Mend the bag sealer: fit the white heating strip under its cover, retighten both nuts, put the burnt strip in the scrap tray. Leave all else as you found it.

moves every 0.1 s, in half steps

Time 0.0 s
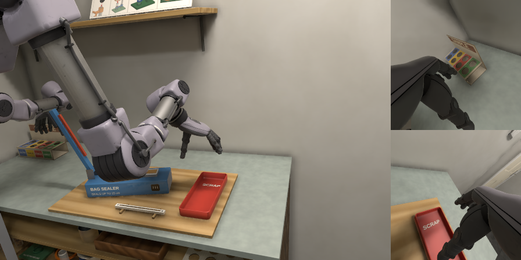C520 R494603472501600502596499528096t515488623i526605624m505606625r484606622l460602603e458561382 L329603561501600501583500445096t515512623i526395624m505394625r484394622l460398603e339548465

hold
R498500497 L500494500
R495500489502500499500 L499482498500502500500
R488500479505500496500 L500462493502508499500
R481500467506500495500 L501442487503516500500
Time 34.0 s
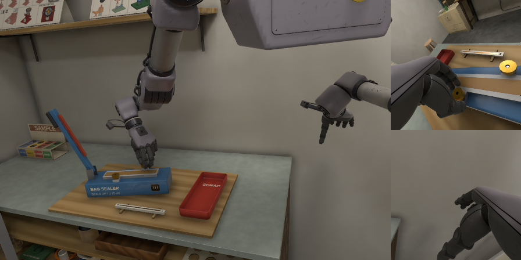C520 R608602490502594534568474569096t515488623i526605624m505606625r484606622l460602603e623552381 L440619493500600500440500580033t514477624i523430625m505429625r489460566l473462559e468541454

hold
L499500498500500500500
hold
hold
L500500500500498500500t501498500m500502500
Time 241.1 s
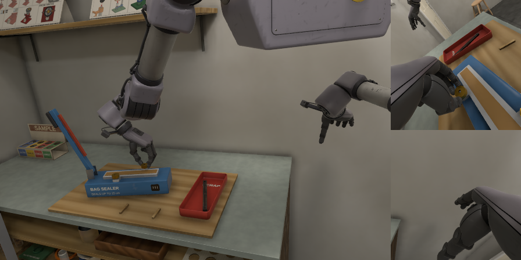C520 R608601491502594534568474569096t515488623i526605624m505606625r484606622l460602603e623552381 L440620495500600501402500520013t511467623i522434626m505443623r488457556l472460550e458547439

L497500490498518501500
L496500488m500506497
L496500488496502501500
hold
Lt507471488m500505498
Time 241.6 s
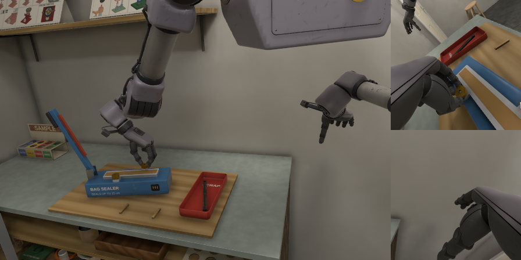C520 R608601491502594534568474569096t515488623i526605624m505606625r484606622l460602603e623552381 L441620495500600501403500525014t513468623i522434626m505444624r488457556l472460550e459547441

Lt505478492i498518494m500503499
Lt501492498i499506498m500501499
L496498488t499500500i500499500m500500499
Lt500501500m500500499
L496496488m500500499
L495490489t500500499i500499500m500499500
L496478491t500502500i500497500m500498500
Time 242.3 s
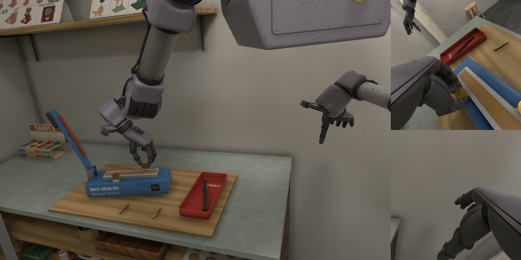C520 R608602491502594534568474569096t515488623i526605624m505606625r484606622l460602603e624552381 L440619494500600501403500525020t512471623i522432626m505439625r488457556l472460550e459547440

L497458492498496501500t501506500i501495500m500493500r500501503l500501503
L499442491501492502500t502509500i501493499m500487499r500502506l501502505
L506434484511482505500t502511500i501492499m500485500r500503507l501502506
L514434475519472509500t502511501i501490500m500487501r500501505l500502505
L521436460524460510500t501511501i501490500m500490501r500500504l500501504
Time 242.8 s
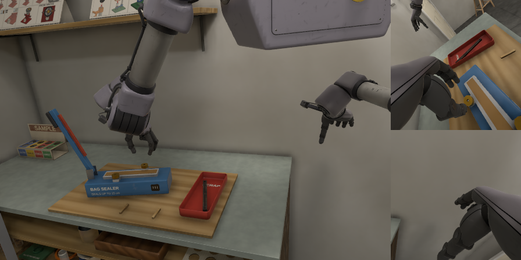C520 R608602490501594534568474569096t515488623i526605624m505606625r484606622l460602603e624552381 L442604490493599509401492510049t515485624i524420626m505421625r489460564l473462557e453551422

L528436453531452509500t500511501i501490500m500490501
L533438447533452505500t500511500i501490500m500489500r500500502
L536444447530460503500t500508500m500491500
L530456459522472499500m500495500
L520468473513484498500t500502500
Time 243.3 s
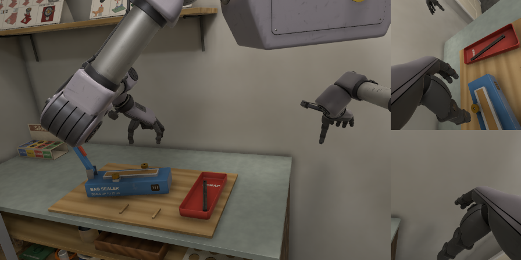C520 R608602490501594534568474569096t515488623i526605624m505606625r484606622l460602603e624552381 L448590479482594528404489475074t515498625i525408626m505408625r489460566l473463559e437539384

L511482485
L505492494
hold
hold
hold
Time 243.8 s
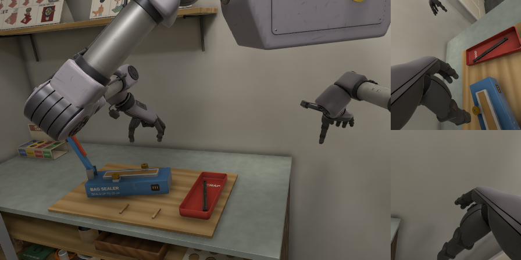C520 R608602490501594534568474569096t515488623i526605624m505606625r484606622l460602603e624552381 L449588478482594529404490474075t515498625i525408626m505408625r489460566l473463559e433534380

hold
hold
hold
hold
hold
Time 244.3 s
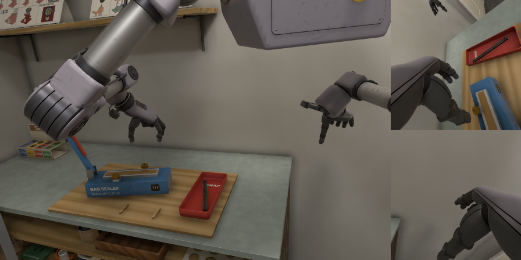C520 R608602490501594534568474569096t515488623i526605624m505606625r484606622l460602603e623552381 L449588478482594529404490474075t515498625i525408626m505408625r489460566l473463559e433534380

done
